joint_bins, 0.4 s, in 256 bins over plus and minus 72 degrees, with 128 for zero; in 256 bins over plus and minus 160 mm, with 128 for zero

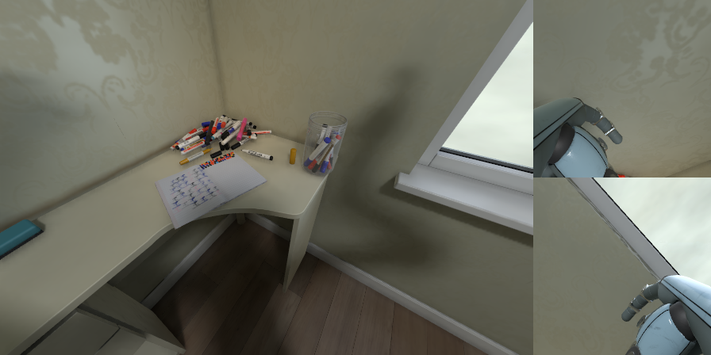R joints -16 89 106 136 -109 83 -51, 416 -343 481, 82 57 -11, 58 -81 13, 73, tips 16 23 127, 16 155 127, 7 69 82, -9 63 76, -21 60 67. L joints 69 100 21 109 93 -91 129, 503 285 487, 54 -83 -15, -74 -55 38, 73, tips 16 -23 127, 16 -155 127, 7 -69 82, -9 -63 72, -21 -61 63. Torso joints 175. Camera 219 -17 384, 74 -15 -66, -21 -98 0

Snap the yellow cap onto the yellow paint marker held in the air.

126 121 108 136 110 104 127 114 128 141 129 128 111 128 128 128 128 128 129 125 128 129 126 125 126 125 132 124 131 127 116 128 115 128 128 145 128 128 128 128 128 128 128 128 128 128 128
